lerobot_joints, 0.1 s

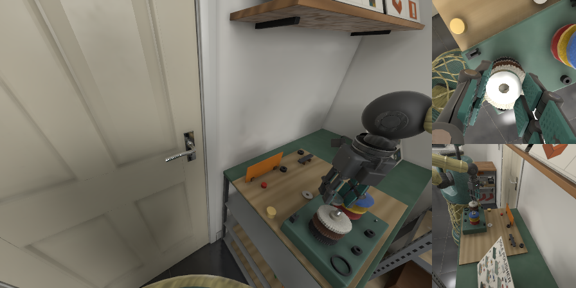R joints 146 38 55 128 -52 -72 50, 515 -96 225, 1 0 -100, 34 -94 0, 39. Torso joints 493. Camera 125 47 561, 70 45 -56, 54 -84 0
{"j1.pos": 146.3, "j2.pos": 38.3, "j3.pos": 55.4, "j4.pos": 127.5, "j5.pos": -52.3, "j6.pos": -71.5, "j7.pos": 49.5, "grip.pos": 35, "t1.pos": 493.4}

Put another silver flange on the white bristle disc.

{"j1.pos": 146.8, "j2.pos": 39.1, "j3.pos": 55.1, "j4.pos": 128.4, "j5.pos": -52.4, "j6.pos": -71.5, "j7.pos": 49.6, "grip.pos": 26, "t1.pos": 493.3}
